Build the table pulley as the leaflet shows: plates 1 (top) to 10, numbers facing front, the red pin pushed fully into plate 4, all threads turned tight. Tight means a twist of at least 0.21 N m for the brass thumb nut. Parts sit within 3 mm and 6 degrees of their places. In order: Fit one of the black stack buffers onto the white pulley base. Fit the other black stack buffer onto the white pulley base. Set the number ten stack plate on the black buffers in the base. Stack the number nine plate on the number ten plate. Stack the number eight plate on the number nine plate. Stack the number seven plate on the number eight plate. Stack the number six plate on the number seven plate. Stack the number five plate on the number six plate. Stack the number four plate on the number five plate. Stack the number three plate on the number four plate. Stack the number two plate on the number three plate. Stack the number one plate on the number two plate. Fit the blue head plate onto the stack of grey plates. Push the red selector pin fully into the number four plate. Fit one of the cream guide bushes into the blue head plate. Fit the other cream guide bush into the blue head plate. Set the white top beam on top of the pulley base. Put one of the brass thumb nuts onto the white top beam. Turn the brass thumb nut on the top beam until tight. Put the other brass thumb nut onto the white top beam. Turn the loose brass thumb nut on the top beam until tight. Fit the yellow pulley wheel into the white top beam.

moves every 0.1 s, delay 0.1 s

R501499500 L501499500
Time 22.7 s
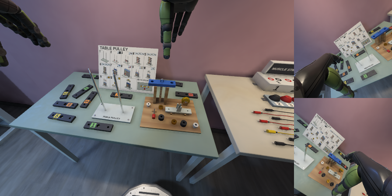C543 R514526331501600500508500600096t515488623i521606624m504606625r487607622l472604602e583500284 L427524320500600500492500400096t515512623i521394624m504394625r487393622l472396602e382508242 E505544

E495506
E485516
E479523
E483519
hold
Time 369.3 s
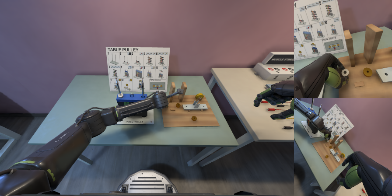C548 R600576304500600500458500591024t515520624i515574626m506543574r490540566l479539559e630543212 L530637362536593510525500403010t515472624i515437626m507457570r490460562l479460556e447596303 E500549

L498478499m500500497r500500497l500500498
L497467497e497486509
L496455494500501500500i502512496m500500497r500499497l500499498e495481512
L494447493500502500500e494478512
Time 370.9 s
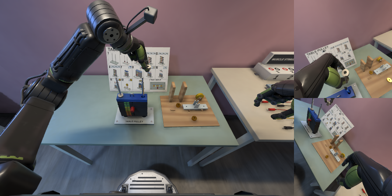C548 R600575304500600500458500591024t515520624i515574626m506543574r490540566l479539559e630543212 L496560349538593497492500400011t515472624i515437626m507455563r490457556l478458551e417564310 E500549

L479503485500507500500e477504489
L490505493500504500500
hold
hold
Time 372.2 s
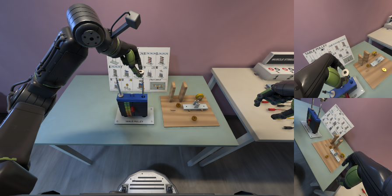C548 R601575304500600500458500591024t515520624i515574626m506543574r490540566l479539559e630543212 L493564344537593494485499401011t515472624i515437626m507455563r490457556l478458551e413566308 E500549

L500514499
L499512499
L499509499
hold
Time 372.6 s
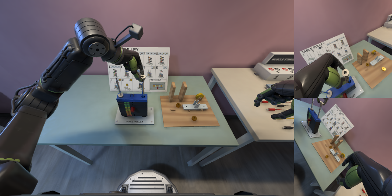C548 R601575304500600500458500591024t515520624i515574626m506543574r490540566l479539559e630543212 L494570343538592493485499401011t515472624i515437626m507455563r490457556l478458551e412571306 E500549

hold
hold
L499501500
L499503501500500501500
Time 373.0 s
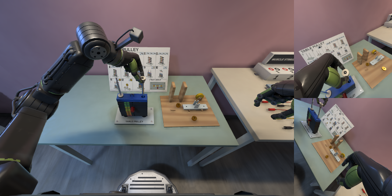C548 R601575304500600500458500591024t515520624i515574626m506543574r490540566l479539559e630543212 L494571344538592493485499401011t515472624i515437626m507455563r490457556l478458551e412571306 E500549

L499503501
L499502500
L499503499
L499503499
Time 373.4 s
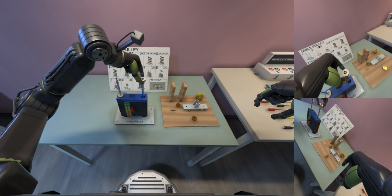C548 R601575304500600500458500591024t515520624i515574626m506543574r490540566l479539559e630543212 L494573344537593493485498401011t515472624i515437626m507455563r490457556l478458551e412572306 E500549

hold
hold
hold
L499507500t501483495i502516495
L499516500499500500500t502482494i503517494
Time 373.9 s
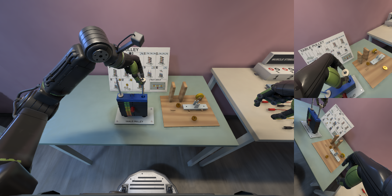C548 R601575304500600500458500591024t515520624i515574626m506543574r490540566l479539559e630543212 L494573344537593493485498401011t515472624i515437626m507455563r490457556l478458551e412572306 E500549

L499526499498500500500t502481494
L499533499498500500500t501487496i502513496
L499535499497500501500t500492498i501508498
L499530499496500502500
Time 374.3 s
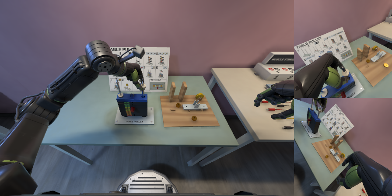C548 R601575304500600500458500591024t515520624i515574626m506543574r490540566l479539559e630543212 L494584344537593491485496401011t515471624i515437626m507455563r490457556l478458551e410578303 E500549

L499522499t501491498r500500501l500501501
L499515499498500501500t501490498i502511497
L499508499t501488497i502513496
L499504499t501490498i502512497r500500499l501500500
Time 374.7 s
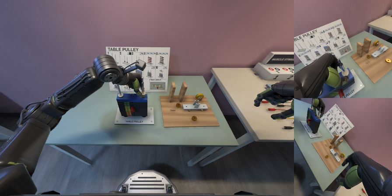C548 R601575304500600500458500591024t515520624i515574626m506543574r490540566l479539559e630543212 L494595344534593487486491401011t515471624i515436626m507455563r490457556l478459551e410583300 E500549

Lt501489497i502513496
Lt502487496i503515495
Lt502485496i503517495
Lt502483495i503518494
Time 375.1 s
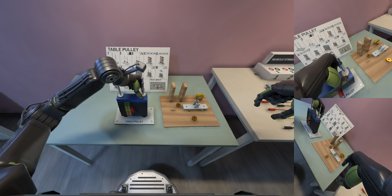C548 R601575304500600500458500591024t515520624i515574626m506543574r490540566l479539559e630543212 L494596344534593487486491401010t515471624i516437626m507455563r490457556l478459551e410584300 E500549

Li502519494
L499501499501500499500t502486496i502517495
L499503499502500499500t502484495i502518494
L499503498503500499500t503483495i503519494
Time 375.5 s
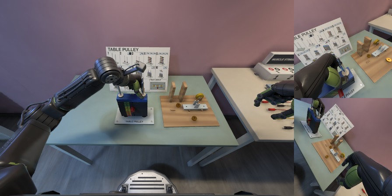C548 R601575304500600500458500591024t515520624i515574626m506543574r490540566l479539559e630543212 L494596344535593488486492401010t515471624i516437626m507455563r490457556l478459551e409584300 E500549

L500504498503500499500t502484495i502517494
Lt502483495i502519494
Li503518494
Li503518494
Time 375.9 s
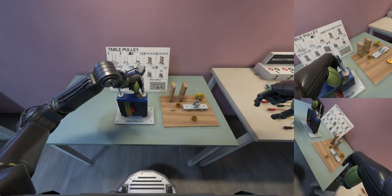C548 R601575304500600500458500591024t515520624i515574626m506543574r490540566l479539559e630543212 L494597344536593491486497401010t515471624i515438626m507455563r490457556l478459551e409585299 E500549

hold
Lt502487497i502514496
Lt501495499i501505499
Lt500501500i500499500
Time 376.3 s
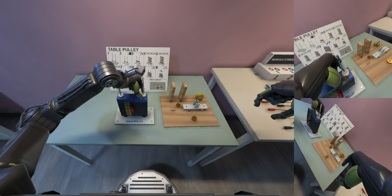C548 R601575304500600500458500591024t515520624i515574626m506543574r490540566l479539559e630543212 L494597344536593492486497401011t515471624i515438626m507455563r490457556l478459551e409585299 E500549

Lt500503500i500497500
Lt500504500i500494500
Lt500509500i499487500m500501505r500502504l500501502
Li499486500m500501506r500501504l500502505
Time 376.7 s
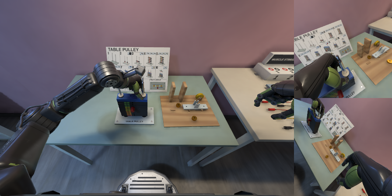C548 R601575304500600500458500591024t515520624i515574626m506543574r490540566l479539559e630543212 L494597344536593491486496401015t515475625i516436625m507455563r490457556l478459551e409585299 E500549

Lt500503500i499486500m500500506r500502507l500501504
L499501501i500495500m499500506r500500504
Li500502500m499501505r500500503l500500502
Li500504500m500501504r500500502
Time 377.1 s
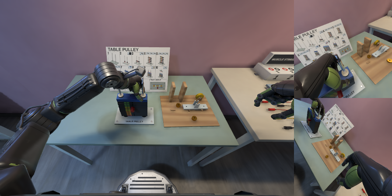C548 R601575304500600500458500591024t515520624i515574626m506543574r490540566l479539559e630543212 L494598344536593491485496401026t515480625i515422625m506456571r490459562l478460556e409586299 E500549

Lr500500502
Li500502500m500500501r500500502l501500502
Lm500500501r500500502
Lr500501501
Lr500501501l500500501
Rt500497501i501504501m500500504
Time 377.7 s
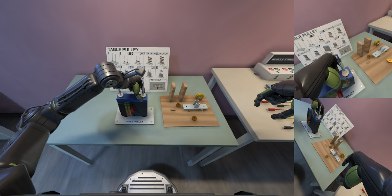C548 R601575304500600500458500591024t515520624i515574626m506543574r490540566l479539559e630543212 L494598344536593491486496401024t515480625i515426625m506457574r490460566l479460559e409586299 E500549

Rt500487502i502515502m499505522 Ll500501501
Rt500476501i505524500m498527543
Rt500473498i506523498m499552545
Rt500480497i506516498m501552529
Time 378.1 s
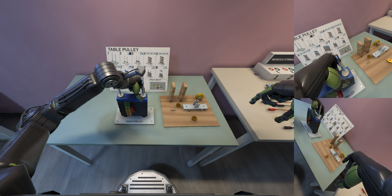C548 R601575304500600500458500591068t515498626i519596626m504566617r490540566l479539559e630543212 L494598344536593491486496401024t515480625i515426625m506457574r490460566l479461560e409586299 E500549

Ri504509498m502534508
Ri502505499m502519500
hold
R498499501500501500500t500505501i501493501m500493500 L499498499
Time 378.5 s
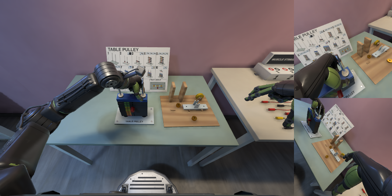C548 R601575304500600500458500591096t515488623i523606624m507605625r490540566l479539559e630543212 L494598344536593491486496401024t515480625i515426625m506457574r490460566l479461560e409586299 E500549

R495500508500503500500t500511501i500488501m500488500 L498490500
R491501517500507500500t500515501i500487501m500488500 L495478501
R483504532500512500500t500513500i500489500m500488500 L489462502
R477508545501516500500t500512500i500489500m500488500 L482450501500501502500
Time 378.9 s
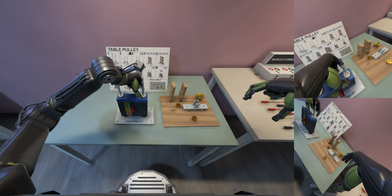C548 R598576310500600500465500594077t515500624i523593626m506592625r490540566l479539559e632543216 L493591344536593491486495401024t515480625i515426625m506457574r490460566l479461560e409583300 E500549

R474516550501517500500t500513500i500489500m500488500 L471447501501503504500
R474524550501515500500t500512500i500489500m500495500 L460451499502504506500
R476534545502511500500t500504500i500496500m500495500 L450462494502505506500e471474488
R479542540502508500500t500503500i500496500m500496500 L444473488502505506500e465481479
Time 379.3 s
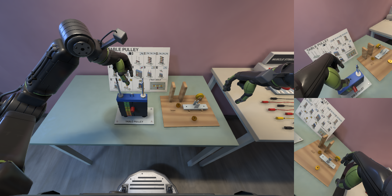C549 R586587333499600501488499599049t515515624i523579626m506580625r490540566l479539559e634554247 L476569343528595491481497402024t515480625i515426625m506457574r490460566l479461560e401568300 E500549

R482548537501506500500t500500499m500498500e490523540 L440485481502505506500e459490468
R484550537501504499500t500507499i500495499m500497499r500500499l500500499 L441496475502506506500
R486549536502503499500t500501500i500498500m500498500r499500500l500499500 L441504471502506506500
R489549532t500507500i500496499m500495499r500500498l500500499 L443509468503505506500
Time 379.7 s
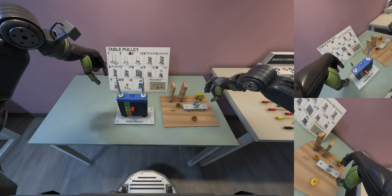C548 R580608349500600502495498600042t515519624i523575625m506576625r490540566l479539559e629564263 L450566333519598493473498404024t515480625i515426625m506457574r490460566l479461560e383565283 E500549

R493543523501502500500t500499500i500501500m500501500r500500501l500500501 L445510467503505506500
R496536514t500499500 L447510468502505506500
R498524506r500500501 L454509471502505505500
R500513501501500499500 L461507475502504504500
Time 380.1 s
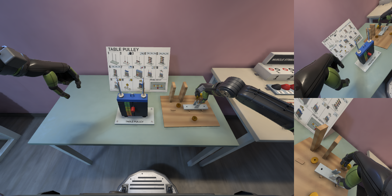C548 R577624357499600503497497600043t515518624i523576625m506577625r490540566l478539560e625572269 L428570320511599496465500406024t515480625i515426625m506457574r490460566l479461560e368556250 E500549

R501507499 L464506478501503504500e499439427
R501504499 L460507477502503505500e510450434
R501502500 L452508473503504505500e516465435
L456508475503504504500e516480450
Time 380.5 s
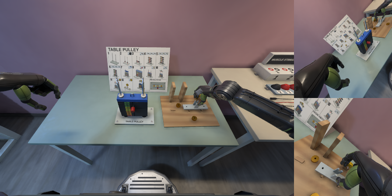C548 R577626357500600503497497600043t515518624i523576625m506577625r490540566l478539560e625573270 L413573312504600498461500408024t515480625i515426625m506457574r490460566l479461560e369537227 E500549

L468505482502503503500
L484503490
L494501496
L499500500500500501500
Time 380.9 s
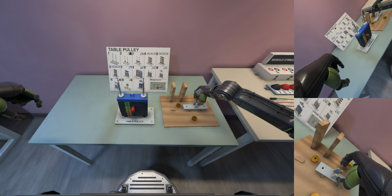C548 R578626357500600503497497600043t515518624i523576625m506577625r490540566l478539560e625573270 L401576305501600500458501409024t515480625i515426625m506457574r490460566l479461560e374532211 E500549

hold
L501499500
hold
hold
L502500500
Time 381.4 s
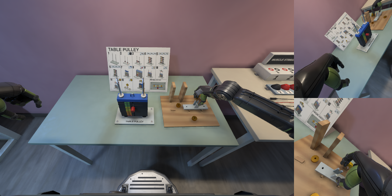C548 R578626357500600503497497600043t515518624i523576625m506577625r490540566l478539560e625573270 L401576305500600500458500409024t515480625i515426625m506457574r490460566l479461560e374532211 E500549

hold
hold
R500500499
R500504498
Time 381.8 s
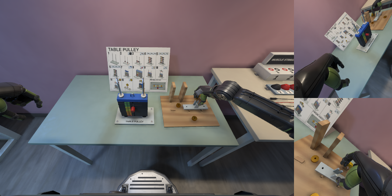C548 R578626357500600503497497600043t515518624i523576625m506577625r490540566l478539560e625573270 L402576305500600500458500409024t515480625i515426625m506457574r490460566l479461560e374532211 E500549

R501509496
R501514496
R500516496t500505500i500496500m500496500
R500514498
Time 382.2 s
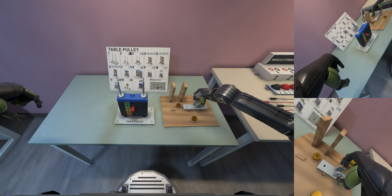C548 R578632355500600503497497600042t515519624i523575625m506576625r490540566l478539560e625575268 L402576305500600500458500409024t515480625i515426625m506457574r490460566l479461560e374532211 E500549

R500509499i500496500m500496500
R500504500t500503500i500496500m500496500
Rt500503500i500496500m500496500
Ri500496500m500496500
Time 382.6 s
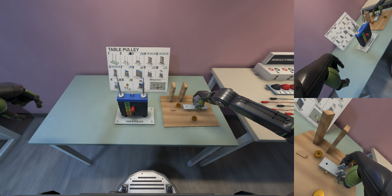C548 R578634355500600503497497600031t515524624i523570625m506571625r490540566l478539560e625576268 L402576305500600500458500409024t515480625i515426625m506457574r490460566l479461560e374532211 E500549

Rt500503500i500496500m500496500
Rt500503500i500496500m500496500
Rt500503500i500496500m500496500
Rt500499500i501500500m500501500
Rt500506499i500497499m500498499r500500499l500500499
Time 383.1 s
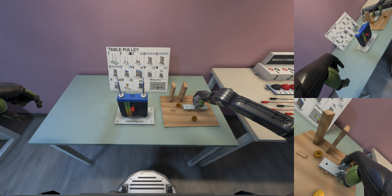C548 R578634355500600503497497600027t515525624i524567626m506567625r490540566l478539560e625576268 L402576305500600500458500409024t515480625i515426625m506457574r490460566l479461560e374532211 E500549

Rt501514496i499494498m500494498r500500497l501500497
R500495500t502520494i498491497m500491497
R500489500r500500497
R498478498i499490497m499491497r500500497l501500497
R494467495e504486501
